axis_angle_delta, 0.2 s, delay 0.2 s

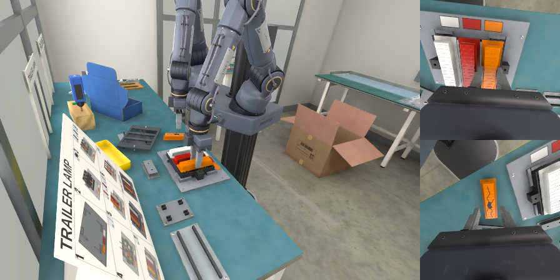R 323 -19 81, 0 1 -100, 62 79 0, 46. L 433 207 56, 0 0 -100, 31 95 0, 29. Base. Camera 912 661 525, -66 -56 -50, -68 72 10

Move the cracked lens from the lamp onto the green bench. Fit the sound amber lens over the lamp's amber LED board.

right position: 0.0 0.0 1.8; rotation: -0.84 0.53 0.13 0.2
left position: 0.0 -0.1 -0.5; rotation: 0.96 0.24 -0.12 0.2; gripper: 2.4
base: 0.0 0.0 0.0
